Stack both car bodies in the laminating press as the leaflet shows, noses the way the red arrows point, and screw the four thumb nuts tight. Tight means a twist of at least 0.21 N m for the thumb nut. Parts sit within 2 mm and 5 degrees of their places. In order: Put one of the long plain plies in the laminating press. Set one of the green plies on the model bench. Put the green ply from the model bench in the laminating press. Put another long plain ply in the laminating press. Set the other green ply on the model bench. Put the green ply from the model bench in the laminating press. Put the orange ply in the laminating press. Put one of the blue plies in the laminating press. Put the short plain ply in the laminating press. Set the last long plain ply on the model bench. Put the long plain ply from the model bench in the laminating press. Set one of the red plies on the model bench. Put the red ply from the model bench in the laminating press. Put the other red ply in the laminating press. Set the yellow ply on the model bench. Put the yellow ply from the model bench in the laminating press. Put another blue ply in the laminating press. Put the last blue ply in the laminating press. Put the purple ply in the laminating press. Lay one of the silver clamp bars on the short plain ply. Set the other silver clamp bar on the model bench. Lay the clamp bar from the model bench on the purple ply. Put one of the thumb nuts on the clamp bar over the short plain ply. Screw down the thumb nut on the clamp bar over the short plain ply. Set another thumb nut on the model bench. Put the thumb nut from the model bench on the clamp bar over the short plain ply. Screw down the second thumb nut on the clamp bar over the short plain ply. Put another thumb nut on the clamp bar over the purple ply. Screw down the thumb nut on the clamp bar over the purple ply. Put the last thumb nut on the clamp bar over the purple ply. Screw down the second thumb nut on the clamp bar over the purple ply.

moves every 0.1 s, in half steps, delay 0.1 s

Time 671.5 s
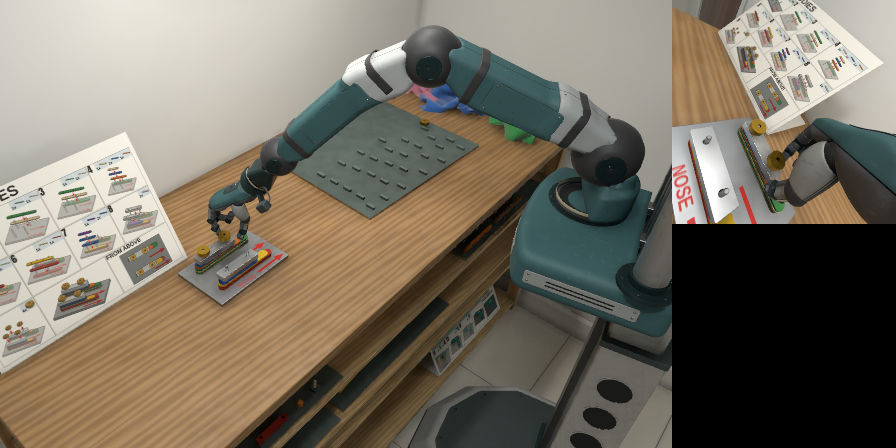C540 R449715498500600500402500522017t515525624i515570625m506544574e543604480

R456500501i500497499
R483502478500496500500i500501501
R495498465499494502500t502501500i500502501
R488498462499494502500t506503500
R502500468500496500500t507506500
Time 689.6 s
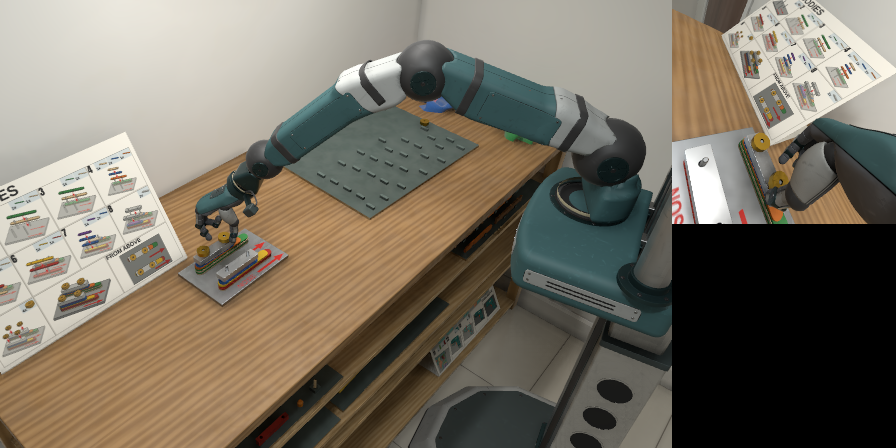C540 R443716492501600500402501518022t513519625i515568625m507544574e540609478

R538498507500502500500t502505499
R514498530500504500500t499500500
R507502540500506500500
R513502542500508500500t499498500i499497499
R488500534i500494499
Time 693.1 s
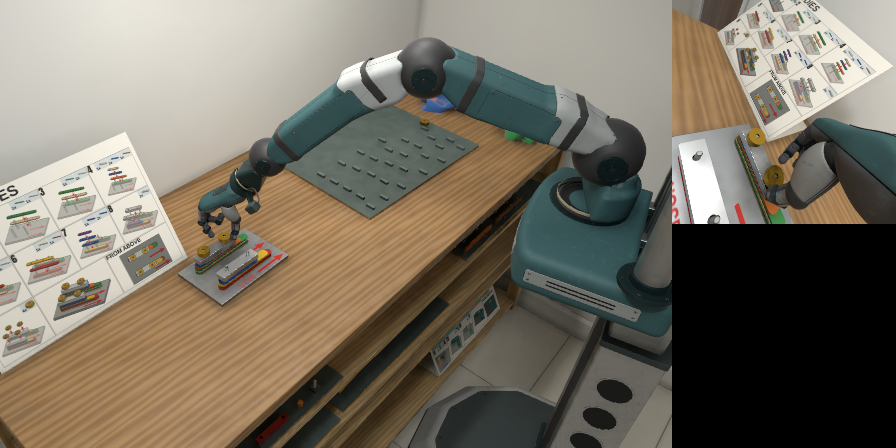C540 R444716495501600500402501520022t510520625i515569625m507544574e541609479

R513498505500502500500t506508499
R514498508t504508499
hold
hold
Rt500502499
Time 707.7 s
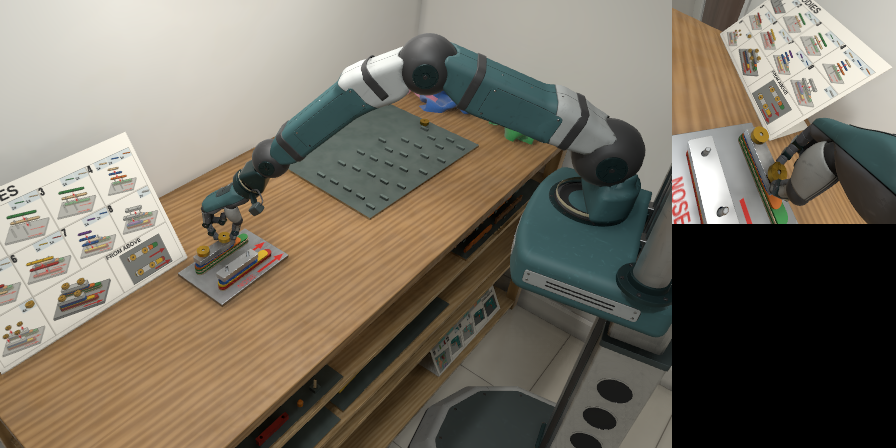C540 R446716494501600500402501520011t510528624i516563625m507545570e541607479

Rt505496500
Rt497498500i504503500
Rt490501500i510499500
Rt485505500i514495500
Rt487507500i512493500
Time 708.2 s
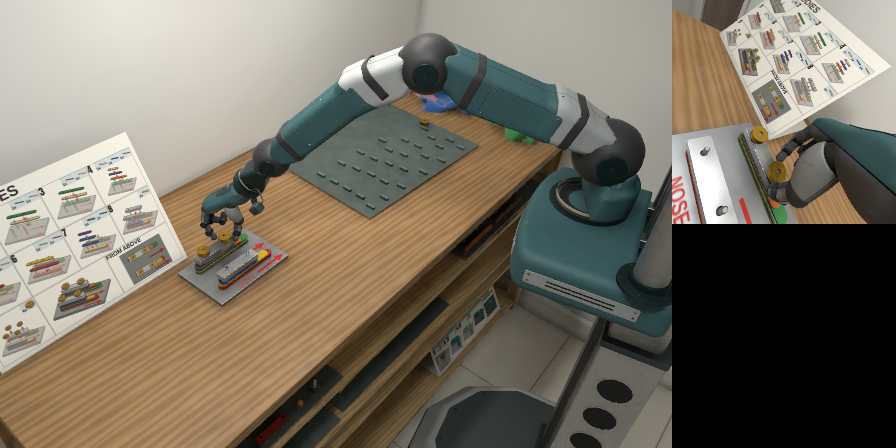C540 R446715495501600500402501520017t508524624i523567625m507545570e541607479

Rt495509500i505492500
Rt504512499i497489498
Rt510514498i492486496
Rt512509499
Rt512508499i494490496
Rt513508499
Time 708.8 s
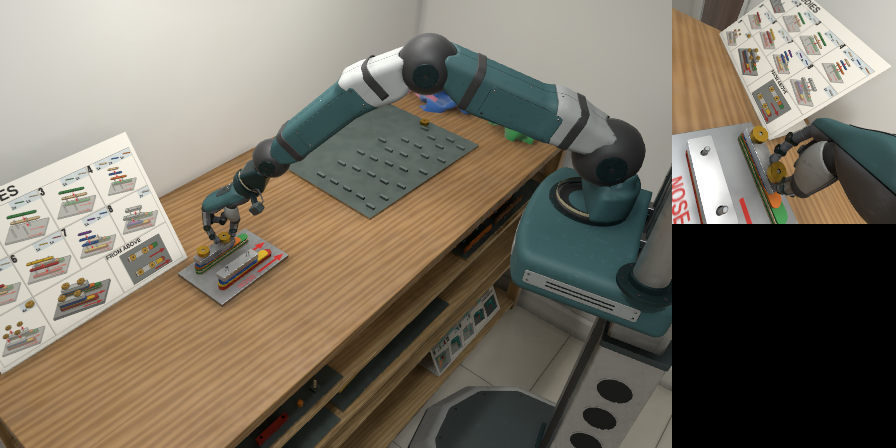C540 R446715495501600500402501520002t501534624i528558625m507545570e541607479

Rt514509498i494490495
Rt514510498i493490496
Rt515510497
Rt516511497i494489496
Rt517512497i495489496
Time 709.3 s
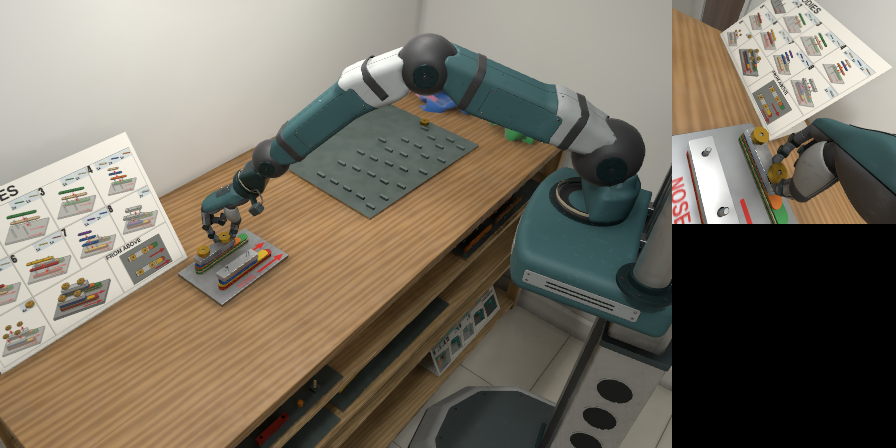C540 R446716494501600500402501520007t502531623i523561625m507545570e541607479

hold
Rt512499501i495502500
Rt511496501i496505500
Rt511495500i498505499
Rt502497499i502503499
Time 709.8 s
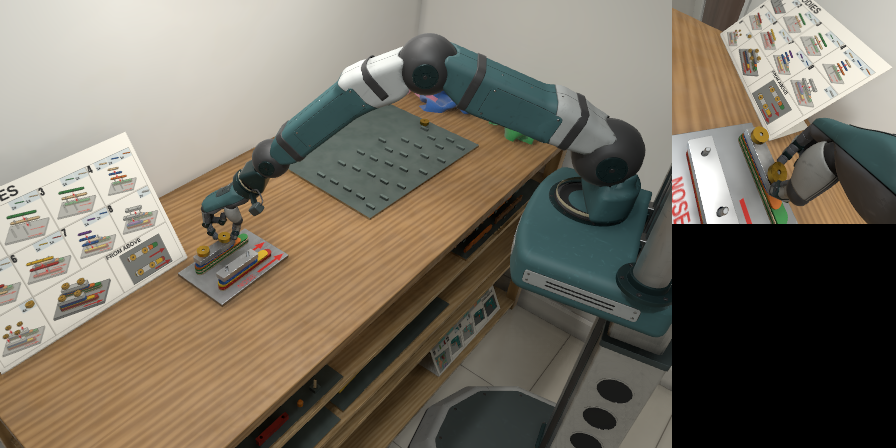C540 R446715494501600500402501520014t511526625i515565626m507545570e541607479

Rt493499500i508501500
Rt487504500i513497500
Rt485507500i513494500
Rt491508500i508493500
Rt500510500i500490499
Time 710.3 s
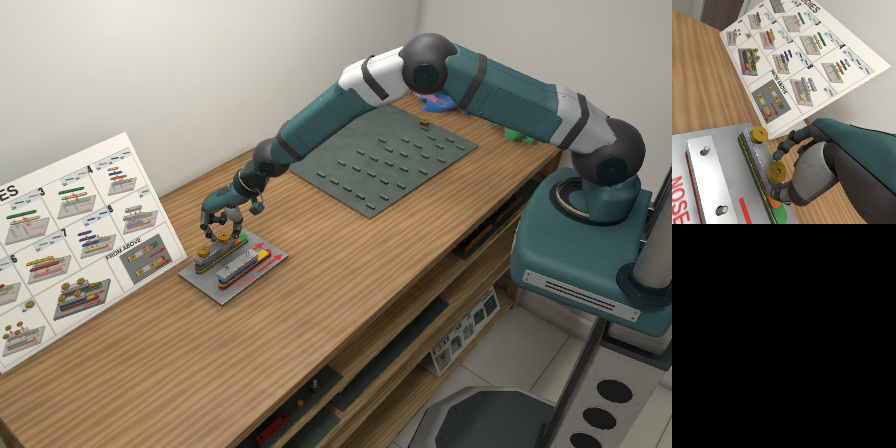C540 R446715495501600500402501520013t503527624i528565625m507545570e541607479

Rt509513499i494487497
Rt511514498i492486496
Rt512509499i494490497
hold
Rt512509498i494490495
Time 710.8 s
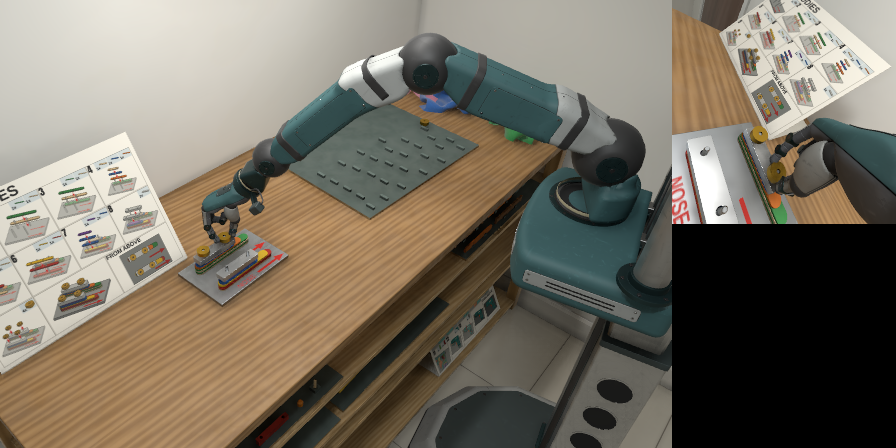C540 R446715495501600500402501520004t503533625i528558625m507545570e541607479

Rt513509497
Rt514510497i493490495
Rt515511497i494490496
Rt515512497i494489496
Rt516513497
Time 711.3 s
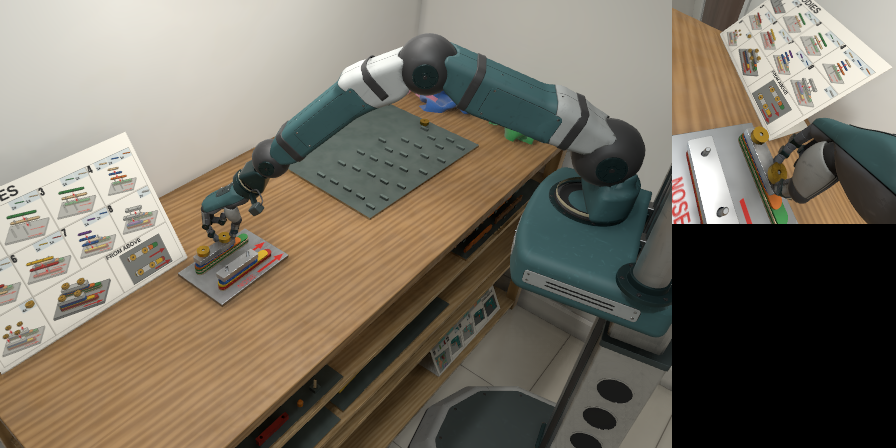C540 R446716494501600500402501520007t504531624i521561625m507545570e541607479

Ri497488496
Rt512510498i498491497
Rt511501500i498499499
Rt511495500i498506499
hold
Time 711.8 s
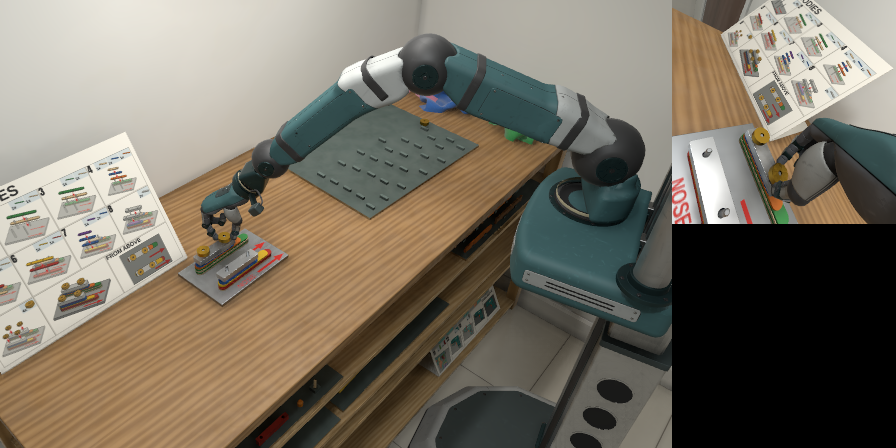C540 R446715494501600500402501519013t508526624i516564625m507545570e541607479

Ri499503500
hold
Rt500499500
Rt499500500
Rm500500502
Ri500501500m499500502
Rm499500502
R500500500502498501500t500498500i500503500m500500502
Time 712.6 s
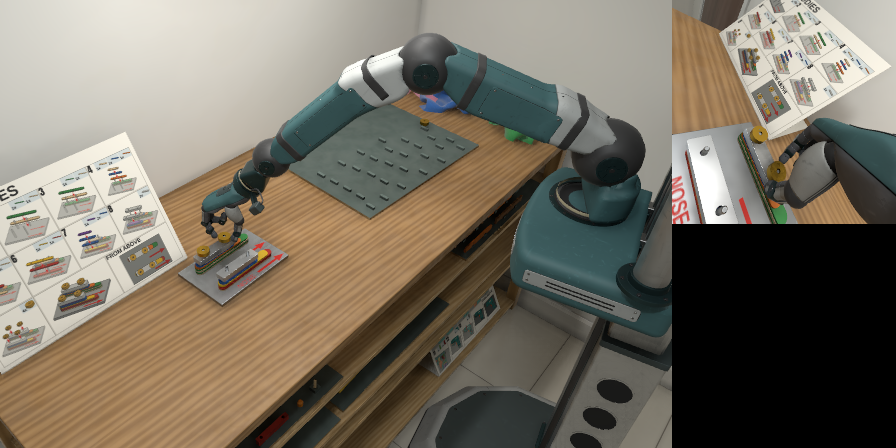C540 R446715495501600500402501520018t515524624i515569625m506545571e541607479

R500500500504494500500
R501500498508490501500m500499501
R501500498508488501500m500499501
R501500498509488499500
R501500498509488499500
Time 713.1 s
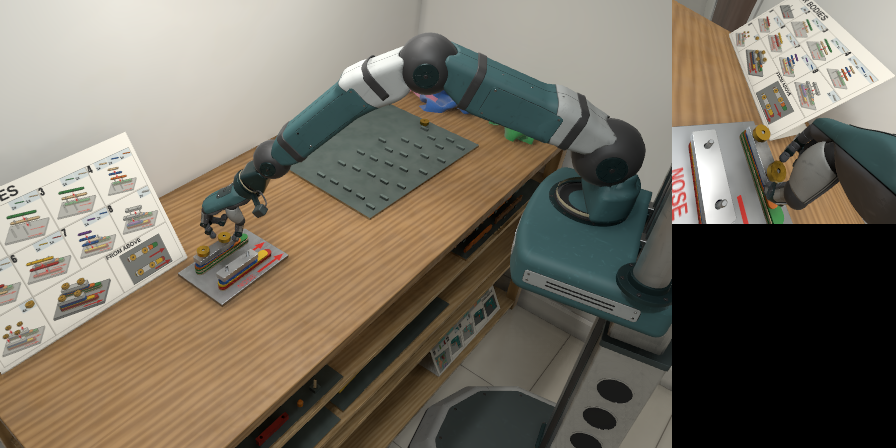C540 R446715495500600506401499512021t515522624i515572625m506544574e541606479

R501500498510488502500m500500501
R499500497510488502500
R501500498509488499500
R501502498509488499500
R501502498508488501500
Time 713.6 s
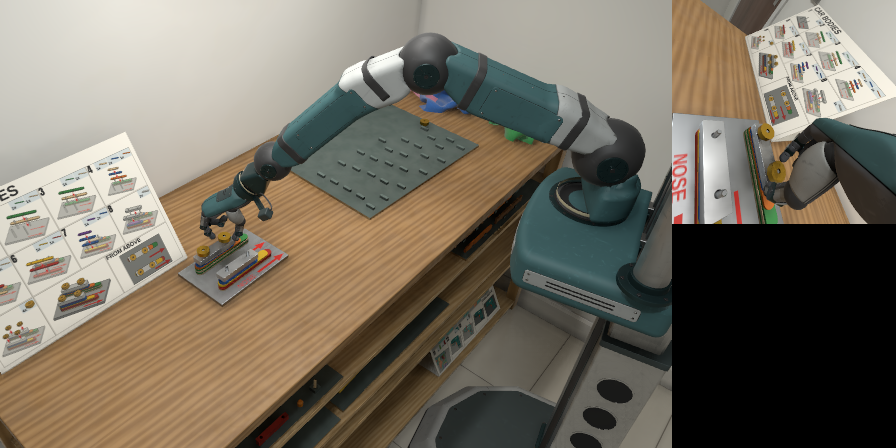C540 R446716495499599514400499502021t515522624i515572625m507544574e541606478

R501502498508488501500
R501500498509488499500
R501500498509488499500
R501500498510488502500
R502500501510488502500
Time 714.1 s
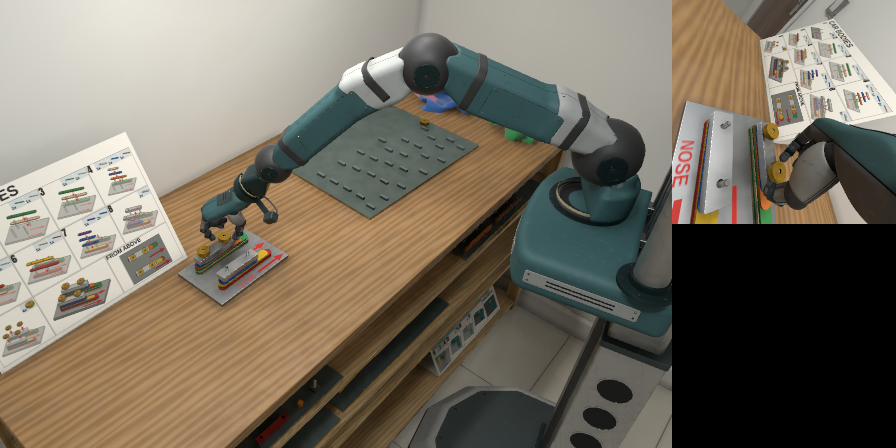C540 R446716494496597522401498489021t515522624i515572625m507544574e541606477

R500500500508488501500
R501502498509490499500
R501502498509488499500
R503500499511488500500
R503500499508490501500
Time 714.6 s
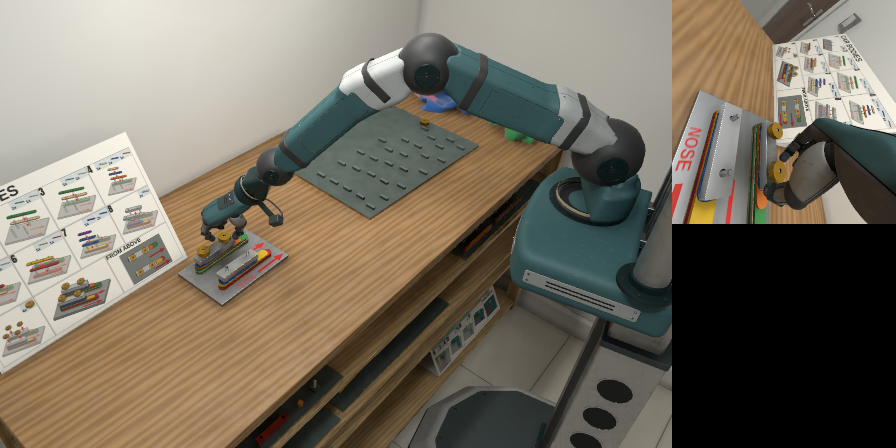C540 R446716494493595530402500480021t515522624i515572625m507544574e541606477

hold
hold
Rt500502500i500497500
Rt500504500i500496500
Ri500496500
Ri500496500
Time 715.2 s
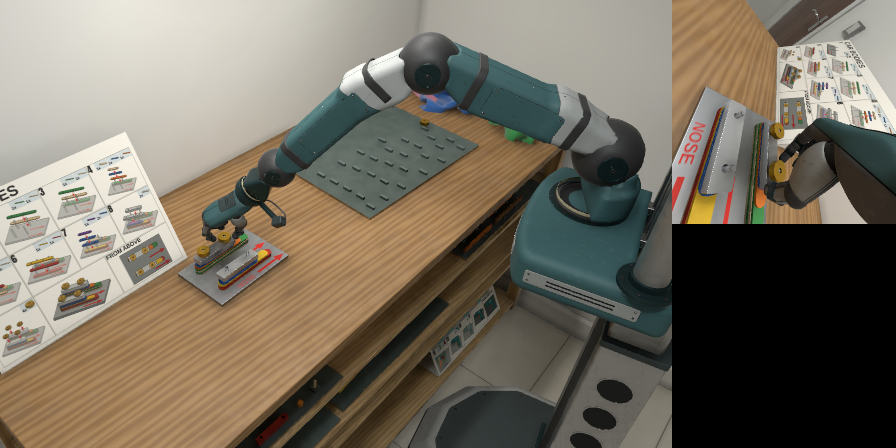C540 R446716494492594532403500477018t515524624i515570625m507544574e541605477

Rt500503500i500496500
Ri500496500
Ri500495500
Ri500497499
Rt501510498i502489497m500500498
Rt501518495i503482494m500500497
Rt502521494i504480493m500500497
Rt502521493i503479492m500500497
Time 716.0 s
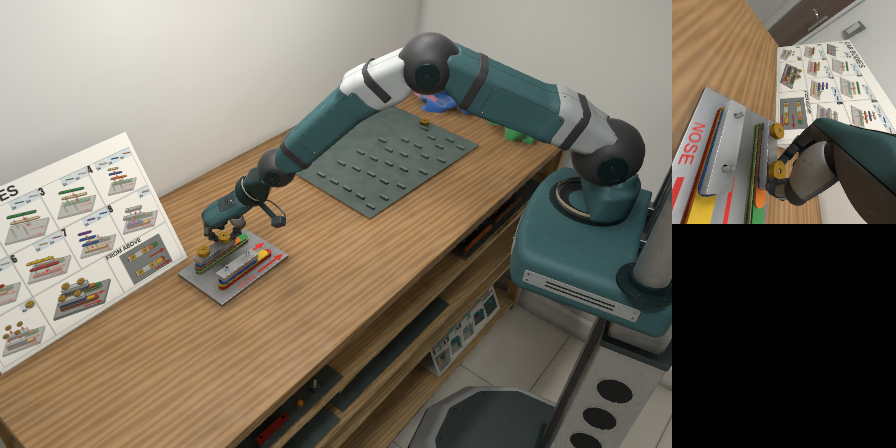C540 R446716494492594532403500477011t515528624i516564625m507544573e541605477

R500500500m500500497
Ri503478492m500500497
Rm500500497
R499500502492508499500
R498498504484520497500m500500497
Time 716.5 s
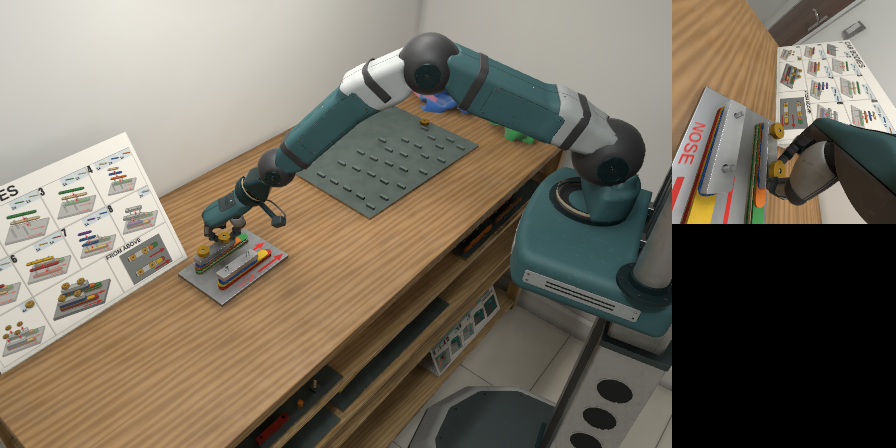C540 R446716494492595531403500477010t515529624i516564625m507544568e541605477

R498498504477528497500
R498498504476530496500i502479492m500500497
R498498504475532498500
R500498506477532499500
R500498506476534501500t507521494m500501499
